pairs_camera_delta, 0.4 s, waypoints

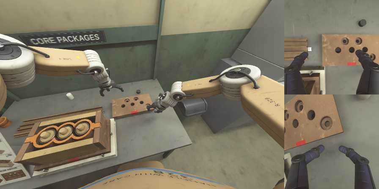R 77 120 704, -29 40 87, 94 29 18, 34, tips 0 -26 146, 0 25 147. L -203 -13 653, -2 38 93, 96 -24 12, 118, tips 0 68 146, 0 -67 146. Base. Camera 688, 0 -68 -74

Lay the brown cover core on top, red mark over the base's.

R: position x=-1 y=+0 z=+0 rotation rx=+0.1 ry=+0.1 rz=+0.0 grip=-1 thumb thumb_x=+0 thumb_y=+0 thumb_z=+0 index index_x=+0 index_y=+0 index_z=+0 | L: position x=-1 y=+0 z=+0 rotation rx=+0.0 ry=+0.0 rz=-0.1 grip=-1 thumb thumb_x=+0 thumb_y=+0 thumb_z=-1 index index_x=+0 index_y=+0 index_z=+0 | base forward=+44 left=-64 turn_left=+7.2
